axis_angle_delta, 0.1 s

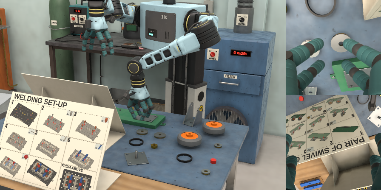R 549 56 1184, 0 0 -100, 0 100 0, 112, tips 19 -66 131, 19 66 131, -19 66 131, -19 -66 131. L 418 171 897, -8 4 -100, 8 -100 -5, 26, tips 19 21 131, 19 -21 131, -19 -21 131, -19 21 131. Base. Camera 1463 1202 1495, -68 -66 -33, -70 71 1

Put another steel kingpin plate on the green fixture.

right position: 0.0 0.0 0.0; rotation: -0.81 0.58 -0.13 0.1
left position: 6.0 5.2 -0.5; rotation: -0.07 0.01 -1.00 11.5; gripper: 2.5; thumb: 0.0 0.0 0.0; index: 0.0 0.0 0.0; middle: 0.0 0.0 0.0; ring: 0.0 0.0 0.0
base: 0.0 0.0 0.0
